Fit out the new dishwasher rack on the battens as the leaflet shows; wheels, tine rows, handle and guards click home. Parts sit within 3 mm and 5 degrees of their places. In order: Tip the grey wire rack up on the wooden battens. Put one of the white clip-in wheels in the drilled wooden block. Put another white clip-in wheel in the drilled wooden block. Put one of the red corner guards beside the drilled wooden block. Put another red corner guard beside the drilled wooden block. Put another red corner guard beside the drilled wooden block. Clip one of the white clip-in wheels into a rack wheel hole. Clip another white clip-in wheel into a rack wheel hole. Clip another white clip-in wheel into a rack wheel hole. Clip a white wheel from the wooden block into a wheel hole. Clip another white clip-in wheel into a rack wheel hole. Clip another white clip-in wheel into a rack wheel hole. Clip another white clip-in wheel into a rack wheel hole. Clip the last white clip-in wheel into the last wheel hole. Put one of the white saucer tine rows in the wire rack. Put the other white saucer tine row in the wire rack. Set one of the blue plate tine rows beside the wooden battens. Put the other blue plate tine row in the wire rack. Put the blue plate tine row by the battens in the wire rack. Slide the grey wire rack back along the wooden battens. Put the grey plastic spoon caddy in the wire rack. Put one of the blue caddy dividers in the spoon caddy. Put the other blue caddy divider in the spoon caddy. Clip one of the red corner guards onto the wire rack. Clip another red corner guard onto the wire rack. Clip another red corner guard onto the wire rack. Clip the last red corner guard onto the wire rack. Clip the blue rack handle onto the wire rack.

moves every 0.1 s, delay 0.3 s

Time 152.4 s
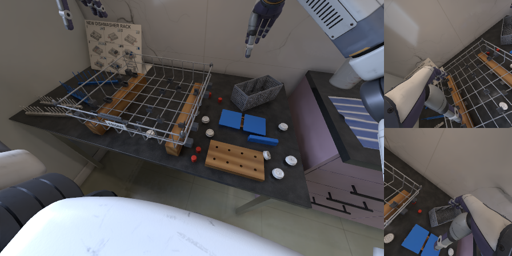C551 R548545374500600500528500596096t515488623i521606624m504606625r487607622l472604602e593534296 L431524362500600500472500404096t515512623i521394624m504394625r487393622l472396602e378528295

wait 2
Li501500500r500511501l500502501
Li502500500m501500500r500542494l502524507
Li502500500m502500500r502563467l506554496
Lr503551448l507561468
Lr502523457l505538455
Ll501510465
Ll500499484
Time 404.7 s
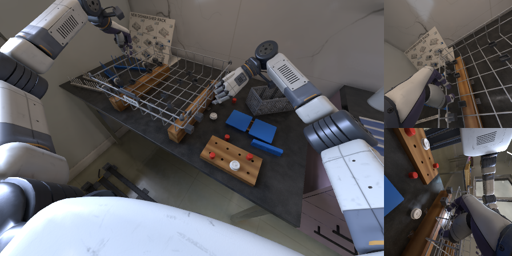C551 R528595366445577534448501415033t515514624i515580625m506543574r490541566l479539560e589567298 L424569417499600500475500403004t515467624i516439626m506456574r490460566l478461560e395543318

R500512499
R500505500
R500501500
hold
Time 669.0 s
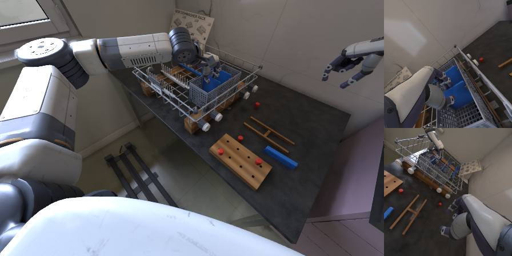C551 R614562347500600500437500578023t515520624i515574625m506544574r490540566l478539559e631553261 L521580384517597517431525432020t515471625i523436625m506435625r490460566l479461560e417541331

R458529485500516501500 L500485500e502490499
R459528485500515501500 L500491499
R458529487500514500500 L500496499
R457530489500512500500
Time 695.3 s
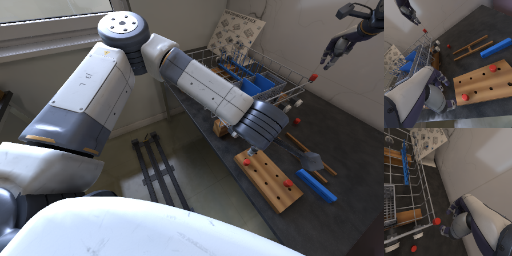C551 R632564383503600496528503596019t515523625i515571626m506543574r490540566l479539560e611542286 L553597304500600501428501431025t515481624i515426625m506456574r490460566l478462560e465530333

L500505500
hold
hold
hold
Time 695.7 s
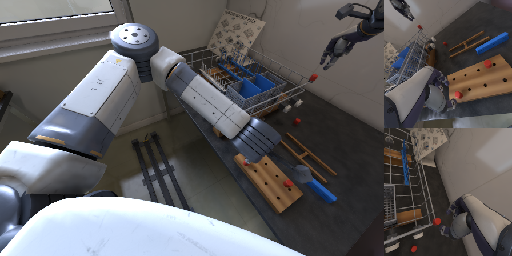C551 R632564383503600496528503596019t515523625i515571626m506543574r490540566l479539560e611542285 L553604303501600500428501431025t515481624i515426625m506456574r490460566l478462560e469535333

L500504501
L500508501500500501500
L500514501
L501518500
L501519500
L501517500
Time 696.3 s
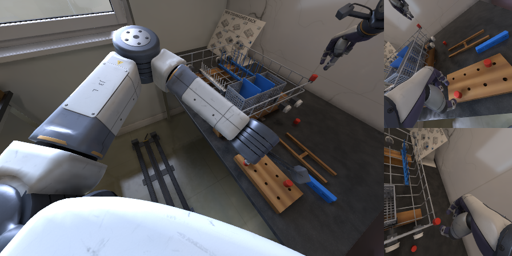C551 R632564383503600496528503596019t515523625i515571626m506543574r490540566l479539560e611542286 L553606303500600500428500431025t515481624i515426625m506456574r490460566l478462560e469536333

L500515500
L500513500
L500510500e502503500
L500506500
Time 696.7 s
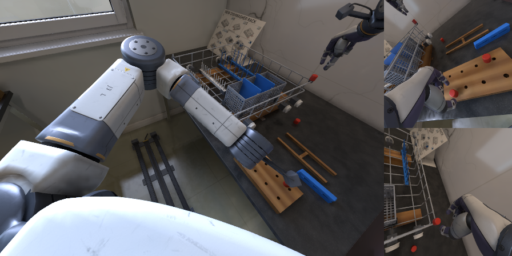C551 R632564383503600496528503596019t515523625i515571626m506543574r490540566l479539560e611542285 L553614303500600500428500431025t515481624i515426625m506456574r490460566l478462560e471542334

L500503500
hold
hold
Lt500495500i500504500
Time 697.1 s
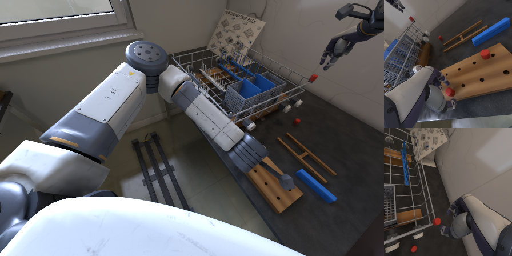C551 R632564383503600496528503596019t515523625i515571626m506543574r490540566l479539560e611542285 L553618303500600500428500431025t515481624i515426625m506456574r490460566l478462560e472544334

hold
Li500504500
Lt500496500i500504500
Li500504500
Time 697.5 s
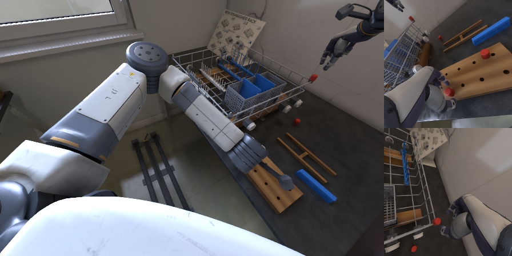C551 R632564383503600496528503596019t515523625i515571626m506543574r490540566l479539560e611542285 L553619303500600500428500431021t515478624i515427625m506456574r490460566l478462560e472544334

Lt500497500i500504500
Lt500497500i500504500
Lt500497500i500504500
L500500500499500500500t500496500i500504500
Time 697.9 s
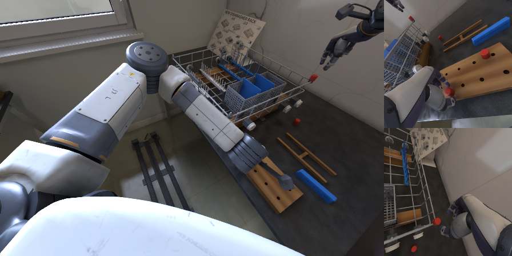C551 R632564383503600496528503596019t515523625i515571626m506543574r490540566l479539560e611542285 L553619303500600500428500431015t515474624i515432625m506456574r490460566l478462560e472544334

Lt499496500i500504500
Li500505500
Lt500498499i500503499
Lt501494498i501506498m500500498r500500498l501499498
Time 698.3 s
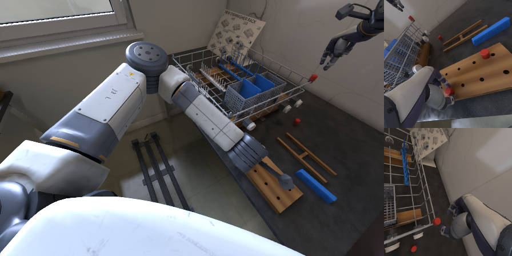C551 R632564383503600496528503596019t515523625i515571626m506543574r490540566l479539560e611542285 L553619303500600499428499431009t515471624i515436625m506456574r490460566l478462560e471544334

Lt502489497i502510497m500500497r500500497
Lm500500497r500500497l501499497
Lt501489497i501510497m500500497r500500497
Lm500500497r500500497l500500498
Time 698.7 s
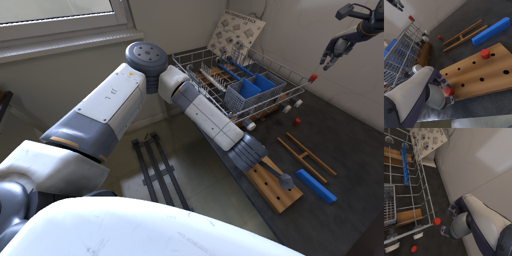C551 R632564383503600496528503596019t515523625i515571626m506543574r490540566l479539560e611542285 L553619303500600499428499431008t515470624i515438625m506456573r490460565l479461559e471544334

Lt501489497m500500497r500500497l500500498
Lm500500497r500500497l500500498
L500499500
L500497500m500500497r500499497l500499498
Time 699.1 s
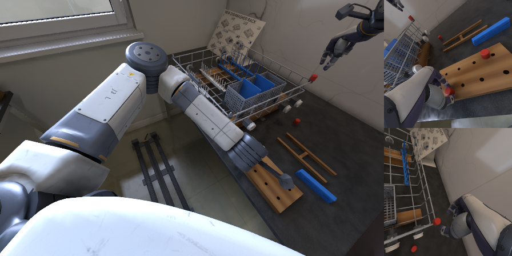C551 R632564383503600496528503596019t515523625i515571626m506543574r490540566l479539560e611542285 L553619303500600499428499431007t515469624i515438625m506456570r490460562l479460556e471544334

L500492501
L500484501m500500497r500499498l500499498
L499475501
L498466503i502511497m500499498r500499499l500499498
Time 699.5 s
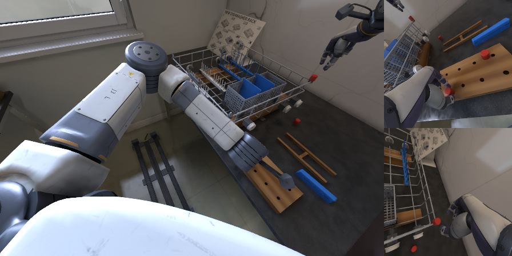C551 R632564383503600496528503596019t515523625i515571626m506543574r490540566l479539560e611542285 L553618303500600499428499431007t515469624i515438625m506456566r490459559l478460553e471544334

L497460507e487472498
L495456512
L493454516m500500499r499499499
L492454518
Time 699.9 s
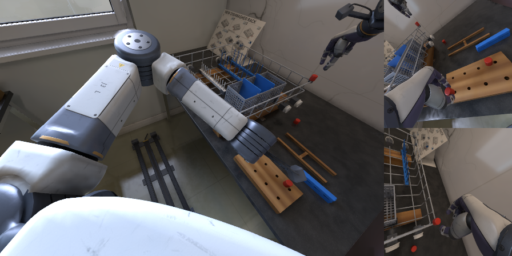C551 R632564383503600496528503596019t515523625i515571626m506543574r490540566l479539560e611542285 L553606304500600499428499431007t515469624i516438625m506455564r490459557l478459551e469538334

L492454518
L491456519e475479496
L488460521e474482496
L481468524500501500500e469490497
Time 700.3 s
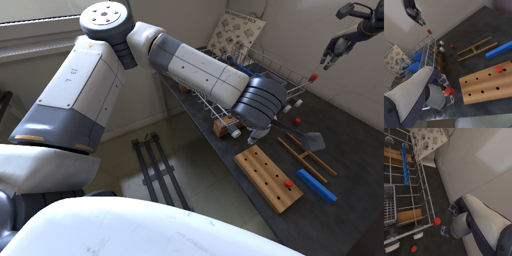C551 R632564383503600496528503596019t515523625i515571626m506543574r490540566l479539560e611542286 L550586311500600499428499431008t515469624i516438625m506455563r490458556l478458551e459527333

L475477527
L474488527
L476497524
R500500500 L483504515
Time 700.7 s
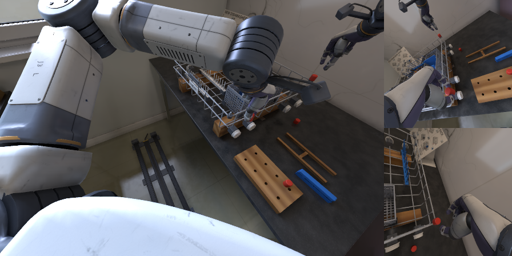C551 R632564383503600496528503596019t515523625i515571626m506543574r490540566l479539560e611542286 L543570321500600499427500431008t515469624i516438625m506455562r490458556l478458551e447520332

L491508508
L497509503
L500507501
L500504500
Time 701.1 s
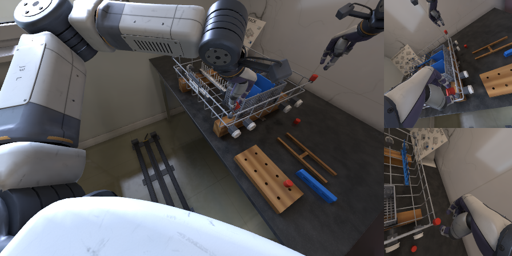C551 R632564383503600496528503596019t515523625i515571626m506543574r490540566l479539560e611542285 L534569329500600499427500431007t515469624i516438625m506455562r490458556l478458551e435522331

hold
hold
hold
Lt502489497r500499500
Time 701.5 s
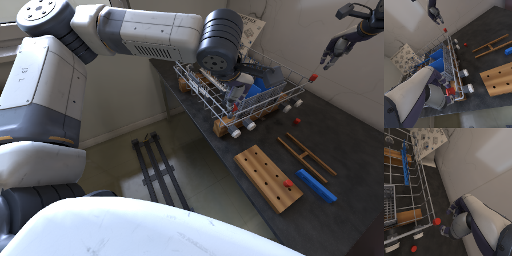C551 R632564383503600496528503596019t515523625i515571626m506543574r490540566l479539560e611542285 L533572330500600499427499431007t515469624i516438625m506455562r490458556l478458551e434524332

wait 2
L500500500501500501500
L500500500502500501500
L501500499503500502500
L501500499505500504500
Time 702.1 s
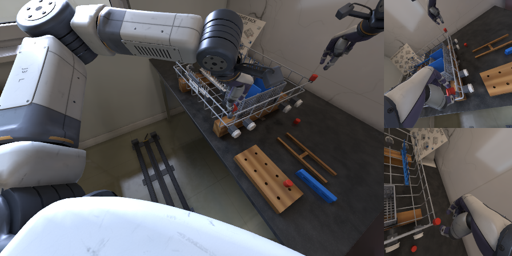C551 R632564383503600496528503596019t515523625i515571626m506543574r490540566l479539560e611542286 L533572330500600499427499431008t516469624i516438625m506455562r490457556l478458551e434524332

L501500499507500506500
L501500498508500506500
L501501498507500506500e513487496
L501500499507500506500
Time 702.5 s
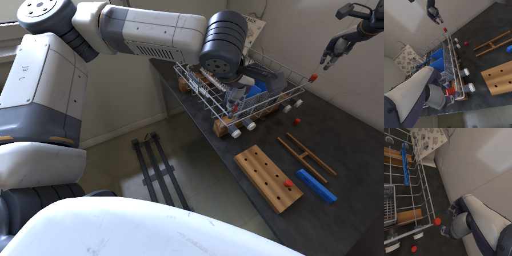C551 R632564383503600496528503596019t515523625i515571626m506543574r490540566l479539560e611542285 L533572330496600504427500431008t516469624i516438625m506455562r490457556l478458551e436522331

L501500499508500506500
L501501499508500505500
L501501498507500505500
L501500499507500506500
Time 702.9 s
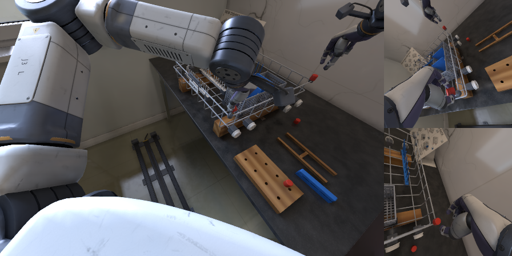C551 R632564383503600496528503596019t515523625i515571626m506543574r490540566l479539560e611542286 L533572329487598515427501431008t516469624i516438625m506455562r490457556l478458551e442517330

L501501499507500506500
L501501499508500506500
L501501499508500506500
L501501498507500506500
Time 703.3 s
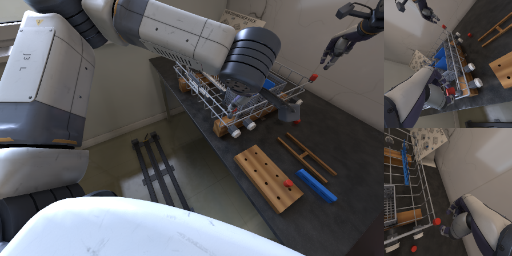C551 R632564383503600496528503596019t515523625i515571626m506543574r490540566l479539560e611542286 L534572329480595524427503431008t516469624i516438625m506455562r490457556l478458551e448513329

L501501498507500505500
L501501499508500505500
L501501499508500506500
L501501499507500506500
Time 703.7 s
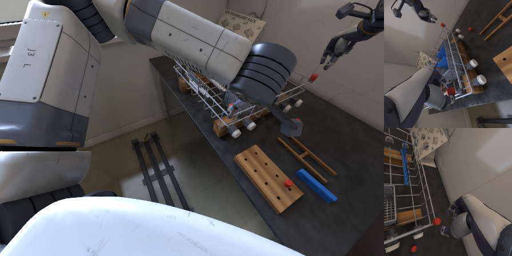C551 R632564383503600496528503596019t515523625i515571626m506543574r490540566l479539560e611542286 L534572329471589536427504432008t516469624i516438625m506455562r490457556l478458551e454510327

L501501499507500506500
L500501499507500506500
L500501498507500506500
L501501499508500506500e517493491
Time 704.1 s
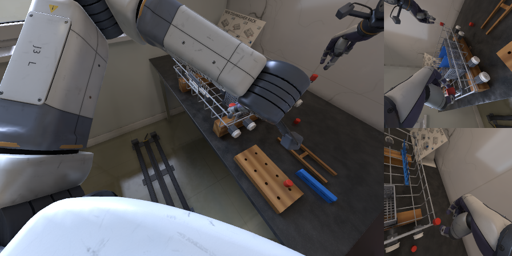C551 R632564383503600496528503596019t515523625i515571626m506543574r490540566l479539560e611542286 L534572329464581545426505432008t516469624i516438625m506455562r490457556l478458551e461508324

L501502499508500505500
L501502499507500505500
L500501499507500506500
L501501499507500506500e515502496
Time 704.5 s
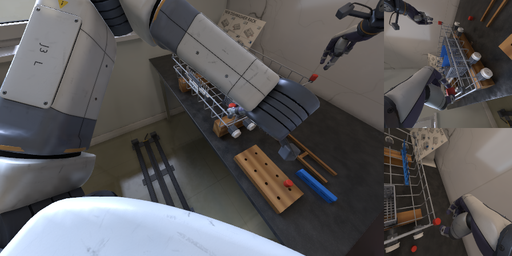C551 R632564383503600496528503596019t515523625i515571626m506543574r490540566l479539560e611542286 L534572329458574553426506433008t516469624i516438625m506455562r490457556l478458551e468505321

L501501499506500504500e512507500
L500501500504500503500e507508503
L500501500
hold
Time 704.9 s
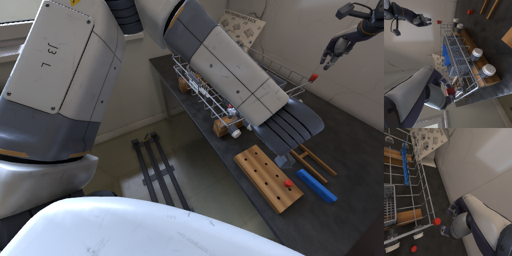C551 R632564383503600496528503596019t515523625i515571626m506543574r490540566l479539560e611542286 L534572329451562561425507434008t516469624i516438625m506455562r490457556l478458551e474505319

hold
hold
L500500500501500501500e501505502
L500501500502500502500e503509504
